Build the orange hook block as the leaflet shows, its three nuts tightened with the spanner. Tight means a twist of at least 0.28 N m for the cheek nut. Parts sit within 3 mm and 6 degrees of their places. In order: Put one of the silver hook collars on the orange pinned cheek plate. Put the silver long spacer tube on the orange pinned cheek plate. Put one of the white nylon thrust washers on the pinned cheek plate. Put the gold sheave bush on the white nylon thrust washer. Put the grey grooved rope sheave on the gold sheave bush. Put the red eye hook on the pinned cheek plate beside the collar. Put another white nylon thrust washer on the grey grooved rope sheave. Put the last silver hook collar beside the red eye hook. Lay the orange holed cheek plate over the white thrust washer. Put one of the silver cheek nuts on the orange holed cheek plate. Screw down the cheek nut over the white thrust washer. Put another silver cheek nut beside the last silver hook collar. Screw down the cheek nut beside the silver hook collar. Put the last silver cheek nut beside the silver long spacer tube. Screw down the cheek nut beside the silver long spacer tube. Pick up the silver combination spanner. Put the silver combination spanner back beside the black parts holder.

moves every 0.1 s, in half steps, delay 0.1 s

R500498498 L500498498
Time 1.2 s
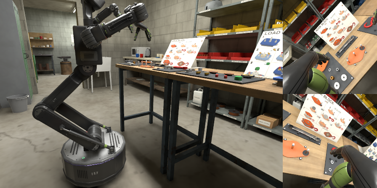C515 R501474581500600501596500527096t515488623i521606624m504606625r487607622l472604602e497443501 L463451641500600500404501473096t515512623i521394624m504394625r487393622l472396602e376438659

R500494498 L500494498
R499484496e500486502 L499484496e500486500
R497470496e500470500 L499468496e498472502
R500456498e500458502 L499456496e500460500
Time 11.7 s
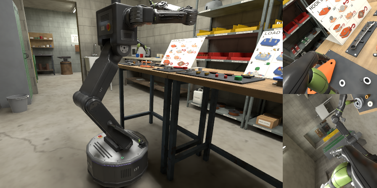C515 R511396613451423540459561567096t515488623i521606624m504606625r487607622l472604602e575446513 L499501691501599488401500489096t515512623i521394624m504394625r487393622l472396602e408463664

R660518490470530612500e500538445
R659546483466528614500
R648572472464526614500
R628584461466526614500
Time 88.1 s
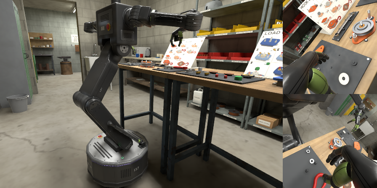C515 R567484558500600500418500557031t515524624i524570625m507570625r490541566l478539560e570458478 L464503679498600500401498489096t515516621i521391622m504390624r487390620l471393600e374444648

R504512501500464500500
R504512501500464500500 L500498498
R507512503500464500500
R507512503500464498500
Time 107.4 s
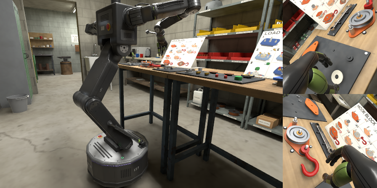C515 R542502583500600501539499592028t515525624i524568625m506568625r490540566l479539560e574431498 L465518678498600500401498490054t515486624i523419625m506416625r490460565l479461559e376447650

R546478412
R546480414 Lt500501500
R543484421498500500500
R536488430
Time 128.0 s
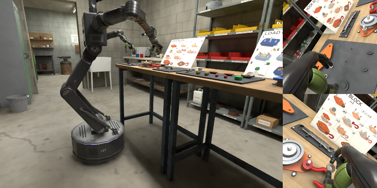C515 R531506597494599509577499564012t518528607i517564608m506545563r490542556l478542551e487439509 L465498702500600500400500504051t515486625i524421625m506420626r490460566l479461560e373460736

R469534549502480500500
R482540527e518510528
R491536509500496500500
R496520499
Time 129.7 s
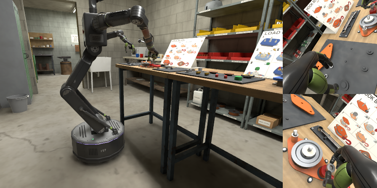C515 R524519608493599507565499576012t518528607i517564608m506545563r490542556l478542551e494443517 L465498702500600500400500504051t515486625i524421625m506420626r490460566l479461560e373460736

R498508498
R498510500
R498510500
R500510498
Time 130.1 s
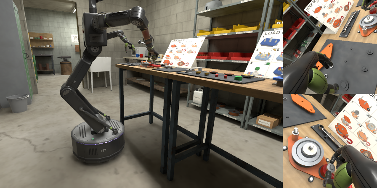C515 R524521608493599507565499576012t518528607i517564608m506545563r490542556l478542551e494445518 L465498702500600500400500504051t515486625i524421625m506420626r490460566l479461560e373460736

R498510498
R498510498
R498506500
R498502500
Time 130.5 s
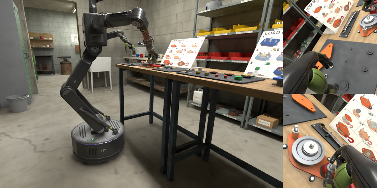C515 R524524608493599508565499576012t518528607i517564608m506545563r490542556l478542551e494446518 L465498702500600500400500504051t515486625i524421625m506420626r490460566l479461560e373460736

R498500498
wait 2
Lm500501500
Lt500503501i498495501m500506497
Lt500511501i496486501m499519487
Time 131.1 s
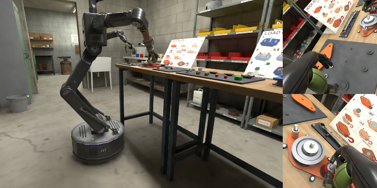C515 R524524608493599508565499576012t518528607i518564608m506545563r490542556l478542551e494446518 L465498702500600500400500504051t515486625i524421625m506420626r490460566l479461560e373460736

Lt500520500i495482500m499531469
Lt500522498i494482498m500529457
Li495486497m501516464
Lm501505480
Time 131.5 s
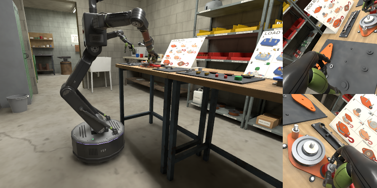C515 R524524608493599508565499576012t518528607i518564608m506545563r490542556l478542551e494446518 L465498702500600500400500504063t515505625i519402626m505452595r490460566l479461560e373460736

Li498497499m500501492
hold
Rt500504499i501494498r500501500 Lm500500499
Rt500501500i500498500r500501500
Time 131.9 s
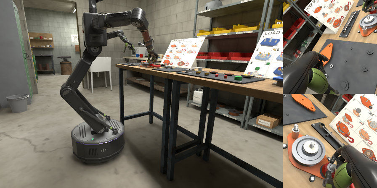C515 R524524608493599508565499576012t518528607i518564608m506545563r490542556l478542551e494446518 L465498702500600500400500504071t515512623i515394624m506457574r490460566l479461560e373460736

Rt500499500i500501500r500499500
Rt500496500i500504500r500499500
Rt499494500i499507500m500500501
Rt499494500i499507500m500499505r500499502l500499501
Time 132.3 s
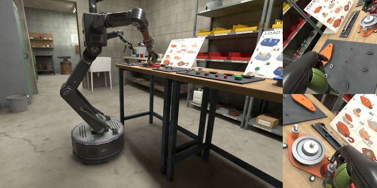C515 R524524608493599508565499576014t518527607i518565608m506545563r490542556l478542551e494446518 L465498702500600500400500504071t515512623i515394624m506457574r490460566l479461560e373460736

Rt499495500i499506500m500500506r500499506l501498505
Rt500499500m500498508r500499505
R498494500t500501500i500499500m500499507l501498504 L502498502t500489501i500506502
R496476501t500502500m500501506r500500505l500499504 L516502516498496500500t500485501i500511502
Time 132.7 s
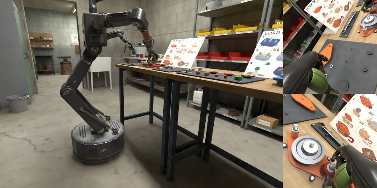C515 R524524608493599508566499576023t517520607i517573608m506544568r490540561l478540555e494446518 L466498702500600500400500504071t515512623i515394624m506457574r490460566l479461560e373460736

R497450505m500500506l500500504e498472498 L535506533496488501500t500486499i500512501
R501424518502502500500m500500504e501460506 L554510551494478499500t500490494i500511498
R503416534502506500500t499494500i499507500m500499501 L568512561492470497500t501489487i500510491
R501436564500506502500t499493500m500500499r500500501 L570514562490466498500t501489485i501513483
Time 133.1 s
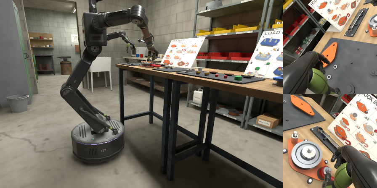C515 R524515610493599508566499575020t517522607i517571608m506544576r490540565l478539559e494441518 L473500708500600497400500495048t515495623i515408625m506457574r490460566l479461560e378462735

R501462589500508502500 L568512561490466498500t501493495i500506496m500500499
R503482603502510502500m500500499e536492596 L566510561489466496500t499496500i500506496m500500497r500500498l500499498
R503494605502510502500e531496603 L563512559489464496500t500499496i500499499m501500500r500501500l500499500e549516493
R501498605503510504500e525502603 L563522559489464496500t500496494i500503496m501500500r500500499l500500499
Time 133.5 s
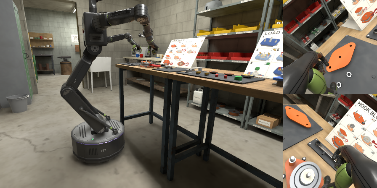C515 R525506627492599510570499571030t516516607i516578608m506544575r490540566l478539559e500437532 L488503722503599489404500471032t516485613i515420616m506456573r490460566l479461559e389467734

R501498603503512504500e518504607 L561534556491468495500t501494494i501504498m500500498r500500497l501500498
R503498603504512501500 L544554538495476495500t500502499i500501495m499500501r500500501l501500501
R503498603504512501500 L525566521497484496500
R501496603504512501500 L509558507r500500502l500500502
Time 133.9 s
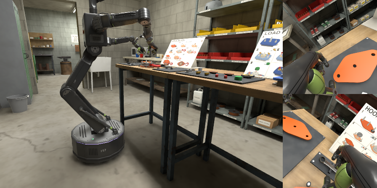C515 R526506650490599512576500565030t516516607i516578608m506543574r490540566l478539559e504438554 L500511733509598483413499451025t516480606i516424611m506456572r490460564l479461558e398471731

R501498601502512502500e489514607 L502542500
R503498603502512502500e480512612 L498522498
R505500602504510499500
R503508601504508499500
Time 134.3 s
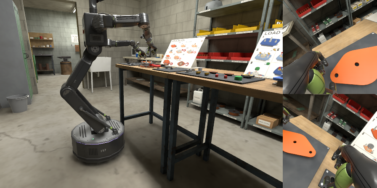C515 R526506673489598514581501558030t516516607i516578608m506543574r490540566l478539559e502441577 L501521734510598483415500448031t516485607i516422608m506457574r490460566l479461560e399475730

R503520590502508500500
R502540566502506500500e459568579
R502558538502504498500e467578547 L499496496
R504558512502504498500e477568524
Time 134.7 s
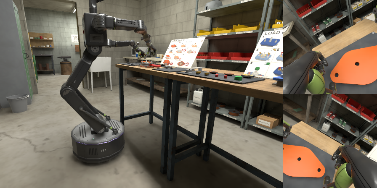C515 R527510693489598516584501554030t516516607i516578608m506543574r490540566l478539559e493450597 L501521735510598483415500448031t516485607i516422608m506457574r490460566l479461560e399475730

R502542498e485550510
R499522494e493524505
hold
hold
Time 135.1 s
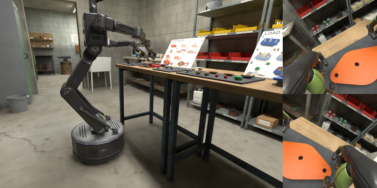C515 R527520695489598517585500552030t516516607i516578608m506543574r490540566l478539559e490460600 L501521734510598483415500448031t516485607i516422608m506457574r490460566l479461560e399475730

hold
hold
hold
R499498494 L501496494
R499498494
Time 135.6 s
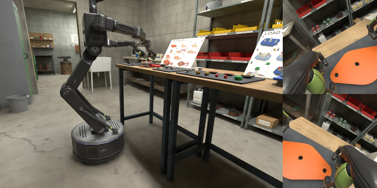C515 R527520695490598517585500552030t516516607i516578608m506543574r490540566l478539559e491460600 L501521734510598483415500448031t516485607i516422608m506457574r490460566l479461560e399475730

R499496494
hold
hold
R497498496 L497498496
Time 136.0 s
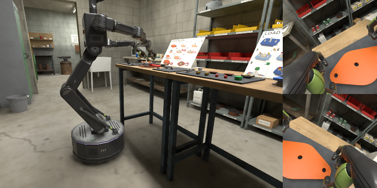C515 R527520695490598517585500552030t516516607i516578608m506543574r490540566l478539559e491460599 L502521734510598483415500448031t516485607i516422608m506457574r490460566l479461560e399475730

R497504494 L497506496500498500500
R495512493e496518501 L499514496
R495518493e494526501 L499522494
R495520495502500502500e492526501 L499524494
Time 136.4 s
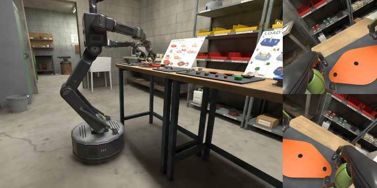C515 R527522694490598517585500553030t516516607i516578608m506543574r490540566l478539559e491462599 L502523734510598483415500447031t516485607i516422608m506457574r490460566l479461560e399476729

R495522495 L499526494500498498500
R497522496 L499524496
R497516496 L497518496
R497506496 L498510498
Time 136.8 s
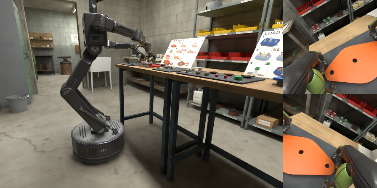C515 R527528694489598517585500552030t516516607i516578608m506543574r490540566l478539559e490466599 L502529733511598483416500446031t516485607i516422608m506457574r490460566l479461560e399478728

hold
hold
R498498498t501504500i501496500 Lt501496499i501505500
Rt501505500 Lt501495499
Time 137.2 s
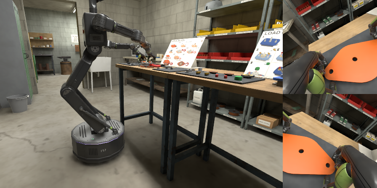C515 R527528694489598518585500553030t516516607i516578608m506543574r490540566l478539559e490467599 L501530733511598483416500446031t516485607i516422608m506457574r490460566l479461560e399479728

Ri501495500 L500498498i501505500
R497498496t500500499i500499500 Lt500496500i499500500
Rt500503499i500495498m500500498r500500499l501500499 Lt500499499i500502499
Rt500508498i501491497m500500497r500500497l501500497 Lt500495499i501506498m500500497r500500498l500500498
Rt501511497i502489496m500500497 Lt501491498i502511497r500500497
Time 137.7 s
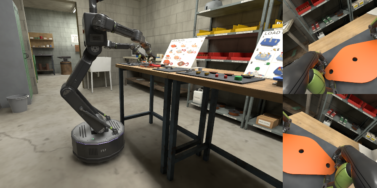C515 R527528694489598518585500552026t516518607i516575607m506544573r490540566l479539559e489467599 L502530733511598483416500446025t516481606i516426607m506457574r490460566l479461560e399479728

Rt501510498m500500497r500500497 Lt501490498i502511497m501500497l501500497
Rt501511498i501489497m500500497r500500497l501500498 Lt501489498i502511497m501500497r500500497
Ri502489497m500500497l501500498 Lm500500497r500500497l501499497
Rm500500497r500500497l500500498 Lm500500497
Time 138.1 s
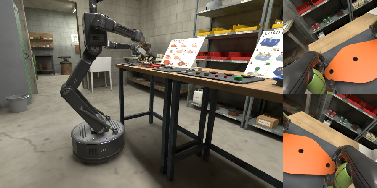C515 R527529694489598518585500552023t516520606i517573607m506544569r490540562l479539556e489467599 L502530734511598483416500446022t516479606i517428607m507456570r490460562l479461557e399479728

Rm500500497r500500497l500500498 Lm500500497r500500497l500500498
Lm500500497l500500498
Rt502510497m500500497r500501497l500501498 Lm500500497r500499497l500500498
R494496501 L501496492
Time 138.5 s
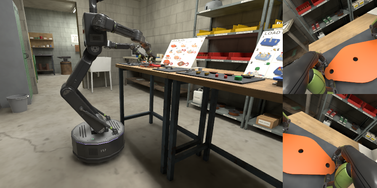C515 R527528694489598518585500552023t516520607i517573607m506544566r490540559l479540553e489467599 L501530734511598483416500446021t516478606i517428607m506456566r491460559l479460554e399479728

R492496503 L502496490m500499497l500499498
R492486503m500501498r500501499l500501499 L502486490r499499498
R494470503 L502470490
R494440501 L502440490
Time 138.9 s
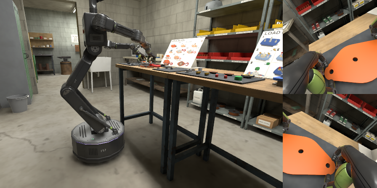C515 R527528694489598517585500552024t515520606i517573607m506544563r490541557l478541552e489467599 L501530733511598483416500446022t515478607i517428608m506455563r490459557l479459552e399479728

R493416493r499501499l500501499 L502418484t503490497i502511496r500498499l500499499
R498416470 L502418461502502500500
R500436445e536462444 L505434435
R503462427 L508460416
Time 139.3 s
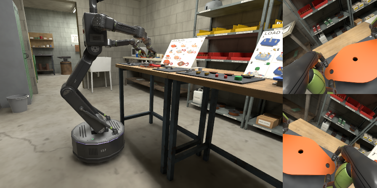C515 R527514690489598517585500552024t515520606i517573607m506545563r490542556l478542551e494460594 L502516729511598483416500446022t516478607i517428608m506455563r490457556l478458551e399475730

R504480417 L511480407e529504490
R503490413 L510490404e532506487
R503492413 L508490404
R503494413500498500500 L506492404
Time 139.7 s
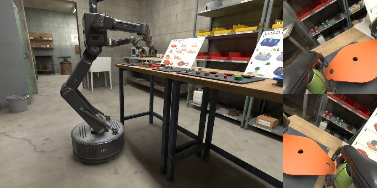C515 R529512672489598518585500552024t515520606i517573607m506545563r490542556l478542551e501457576 L504513711510598484416500446022t516478607i517428608m506455563r490457556l478458551e404475728

R501492413 L508492404500500498500
R503494413 L508492404
R505494412e500492419 L508492402
R503492413e497488422 L508492404
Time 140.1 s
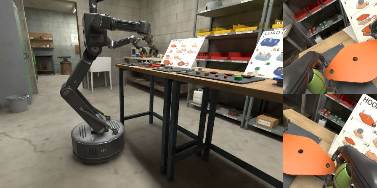C515 R530512653489598517585500552024t515520606i517573607m506545563r490542556l478542551e504457557 L505513692511598483416500446022t516478607i517428608m506455563r490457556l478458551e411479724

R503492413e490494417 L508492404
R503494413e486492419 L508492404
R506492414502498500500 L508490406
R506492414t503511497r500501500 L506494404
